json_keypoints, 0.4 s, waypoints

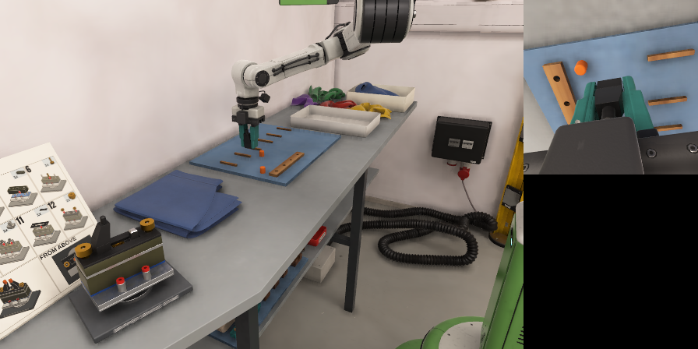R 744 -90 959, 0 0 -100, 100 3 0, 27. Base. Camera 99 901 1397, 47 -77 -42, -86 -51 -3
{"arm": {"points": [744.0, -90.4, 1078.9, 720.0, -90.7, 959.0, 767.4, -89.2, 958.9]}, "base": [0.0, 0.0, 0.000]}

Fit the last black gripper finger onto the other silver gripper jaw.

{"arm": {"points": [721.6, 41.0, 1131.3, 711.1, 41.7, 1011.3, 732.4, 40.9, 1011.3]}, "base": [0.1, 0.0, 0.000]}
